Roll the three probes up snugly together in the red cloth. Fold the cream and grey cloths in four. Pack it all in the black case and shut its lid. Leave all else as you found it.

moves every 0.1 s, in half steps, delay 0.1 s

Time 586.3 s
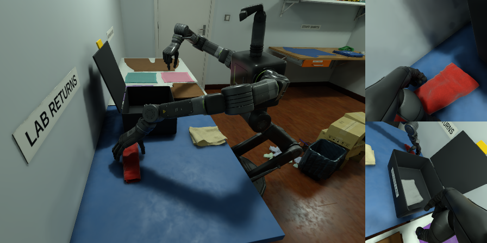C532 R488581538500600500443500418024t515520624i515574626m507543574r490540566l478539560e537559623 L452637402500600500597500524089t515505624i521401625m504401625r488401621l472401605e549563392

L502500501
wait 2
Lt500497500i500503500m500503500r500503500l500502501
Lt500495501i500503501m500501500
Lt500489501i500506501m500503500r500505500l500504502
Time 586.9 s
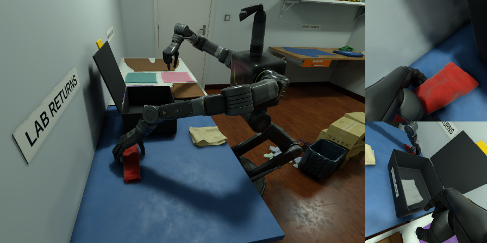C532 R488581538500600500443500418024t515520624i515574626m507543574r490540566l478539560e537559623 L452638402500600500597500525085t515503624i520403625m504403625r488403621l472403605e549563393

Lt500496500i501504500m500505500
Lt500496500i500502500m500502500
Lt500502499i500499499m500502500
Lt500497500i500501500m500501500r500504500l500503501
Lt500491500i500505500m500503500
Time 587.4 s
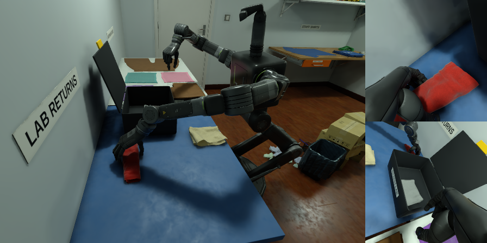C532 R488581538500600500443500418024t515520624i515574626m507543574r490540566l478539560e537559623 L452638402500600500597500525075t515497625i521407626m504406625r488407621l472406607e549563393

Lt500499500i500503500m500504500
Lt500495500i500503500m500503500
Lt500502500r500502500l501502501
Lt500499500
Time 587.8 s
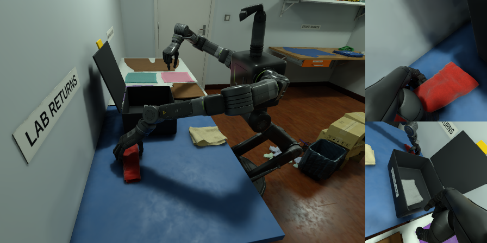C532 R488581538500600500443500418024t515520624i515574626m507543574r490540566l478539560e537559623 L452638402500600500597500525067t515492625i521411625m504410625r488410621l472409608e549563393

Lt500494500i500504500m500502500r500506500l500505501
Lt500499500m500505500r499503500l500503500
Li501500500m500501500r499503500l500502500
Lt500493499i500504500m500502500r500504500l500503500
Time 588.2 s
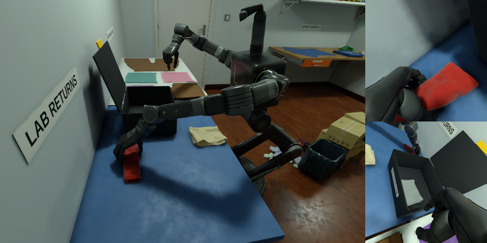C532 R488581538500600500443500418024t515520624i515574626m507543574r490540566l478539560e537559623 L452638402500600500597500525060t515489625i521415625m504412625r488415621l472413609e549563393

Lt500485499i500507500m500503500
Lt501479497i499511499m500506499l500503500
Lt501480497i500511499m500507499r500504500l500504500
Li500512499m500506500r500505500
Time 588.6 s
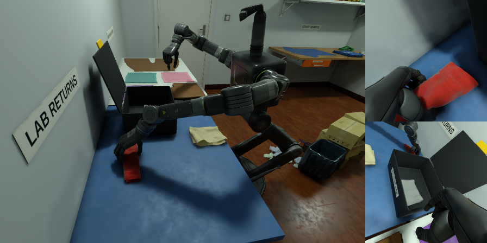C532 R488581538500600500443500418024t515520624i515574626m507543574r490540566l478539560e537559623 L452638402500600500597500525054t515485624i521416625m504416625r488417621l473417609e549563393

Li500513499l500503500
Lt501479496r500505500
Lm500506499r500505500
Li500513499r500503500l500501500
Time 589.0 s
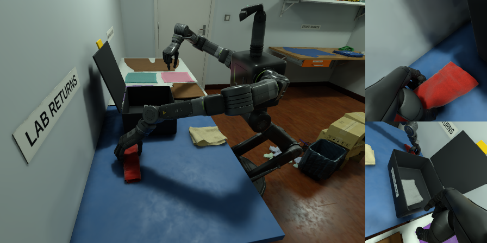C532 R488581538500600500443500418024t515520624i515574626m507543574r490540566l478539560e537559623 L452638402500600500597500525053t516485625i521417625m504418625r487418621l472420609e549563392

hold
hold
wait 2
L503492499
L503488499
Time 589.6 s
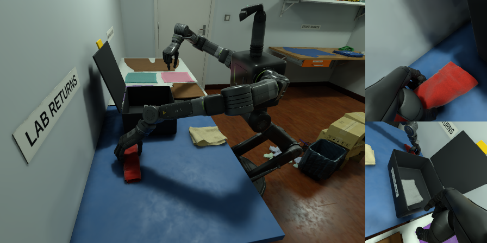C532 R488581538500600500443500418024t515520624i515574626m507543574r490540566l478539560e537559623 L452638402500600500597500524053t516485625i521417625m504418625r487418622l472421609e549563393

L503484499
L502482501
L502478501
L503472502
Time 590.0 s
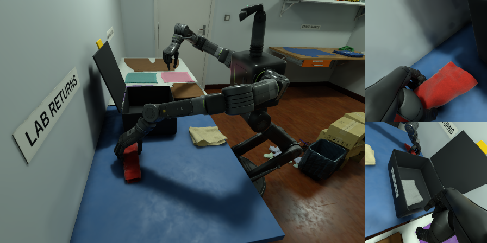C532 R488581538500600500443500418024t515520624i515574626m507543574r490540566l478539560e537559623 L452635402500600500597500525053t516485625i521417625m504418625r487418622l472421609e549562392

L504470500e502482501
L504470500
L504470500
L504472500
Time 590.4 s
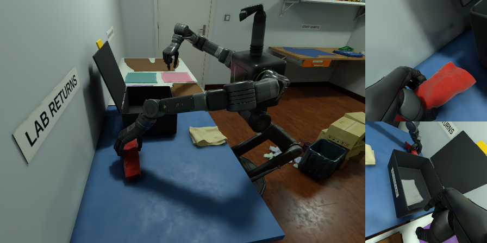C532 R488581538500600500443500418024t515520624i515574626m507543574r490540566l478539560e537559623 L452630402501600500597500524053t516485625i521417625m504418625r487418622l472421609e550559392

L504480500
hold
hold
hold
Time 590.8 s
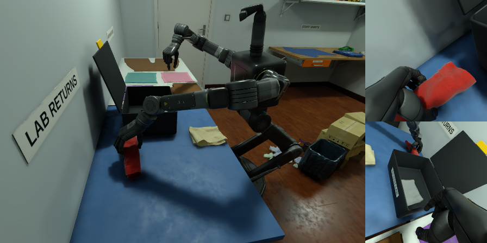C532 R488581538500600500443500418024t515520624i515574626m507543574r490540566l478539560e537559623 L453628402501600500597499525053t516485625i521417625m504418625r487418622l472421609e551558391

hold
hold
L504476500
L506458501
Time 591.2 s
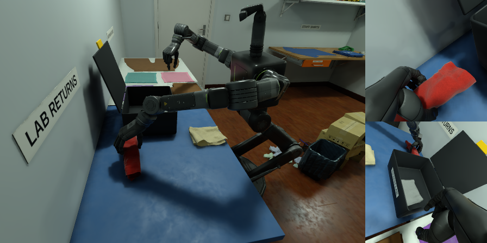C532 R488581538500600500443500418024t515520624i515574626m507543574r490540566l478539560e537559623 L452628402501600500597499525053t516485625i521417625m504418625r487418622l472421609e551558391

L508442502
L511446502
L511444502
L508446502e509474501
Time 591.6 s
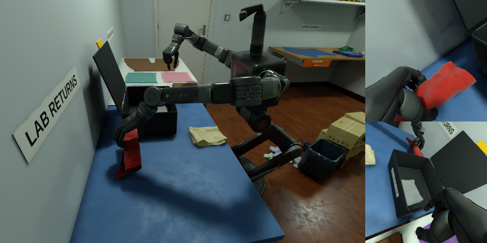C532 R488581538500600500443500418024t515520624i515574626m507543574r490540566l478539560e537559623 L454618403500600500597500525053t516485625i521417625m504418625r487418622l472421609e553555390

L508444502e505472503
L509446505
L512446512
L513446522501502498500
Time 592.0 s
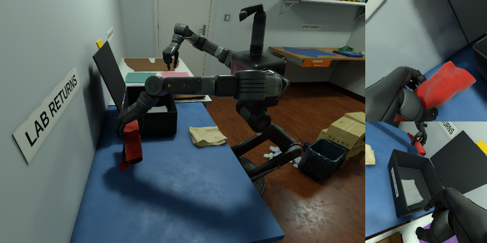C532 R488581538500600500443500418024t515520624i515574626m507543574r490540566l478539560e537559623 L455608403500600500597500525053t516485625i521417625m504418625r487418622l472421609e555550390

L514446527502504497500
L513444529500504496500
L513444529499504497500
L512446530499504497500e502472513
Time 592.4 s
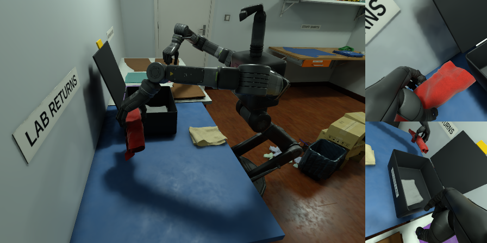C532 R488581538500600500443500418024t515520624i515574626m507543574r490540566l478539560e537559623 L457598408503600500597497523053t516485625i521417625m504418625r487418622l472421609e556546391

L510462538e495476516
L506478545501502498500e489482519
L503492550501502498500e487490518
L502492552501502498500e482488522
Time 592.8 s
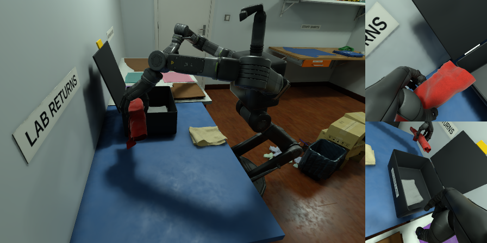C532 R488581538500600500443500418024t515520624i515574626m507543574r490540566l478539560e537559623 L459592416504600501598496521053t516485625i521417625m504418625r487418622l472421609e556541393

L502490552501504498500
L503490553
L503490550501502498500
L502490552499502497500
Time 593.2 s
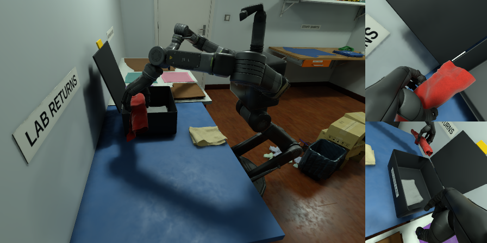C532 R488581538500600500443500418024t515520624i515574626m507543574r490540566l478539560e537559623 L459591425506600501598494519053t516485625i521417625m504418625r487418622l472421609e553539397

L500494551
L499498553501502498500
L498500555e482490531
L498500555500502500500
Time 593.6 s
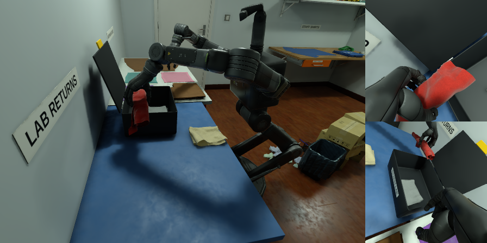C532 R488581538500600500443500418024t515520624i515574626m507543574r490540566l478539560e537559623 L458590437508600501598492517053t516485625i521417625m504418625r487418622l472421609e549538402

L498500555500502500500
L498500555
L499500553501502498500
L498500555
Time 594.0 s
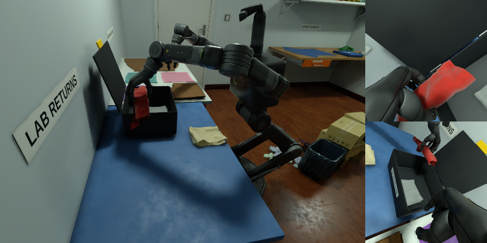C532 R488581538500600500443500418024t515520624i515574626m507543574r490540566l478539560e537559623 L457591448508600501598492517053t516485625i521417625m504418625r487418622l472421609e546536408

L499500553
L497500552500502500500
L499500553e481494540
L498500555
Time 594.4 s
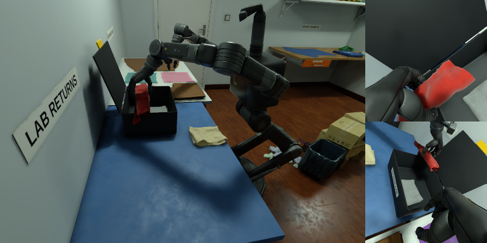C532 R488581539500600500443500418024t515520624i515574626m507543574r490540566l478539560e537559623 L457592457509600501598491515053t516485625i521417625m504418625r487418622l472421609e542536414

L498500555500500500500
L497502552501502498500
L498508543
L497516536501500498500
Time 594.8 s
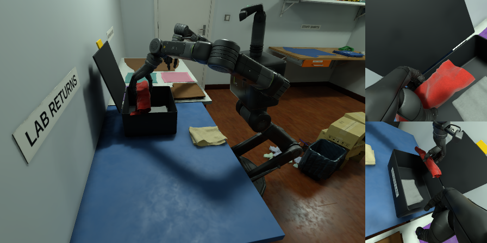C532 R488581539500600500443500418024t515520624i515574626m507543574r490540566l478539560e537559623 L456593469511599501598489514053t516485625i521417625m504418625r487418622l472421609e538536422

L499522532501500498500
L499522532501500498500
L499522532499500497500
L498524531499500497500
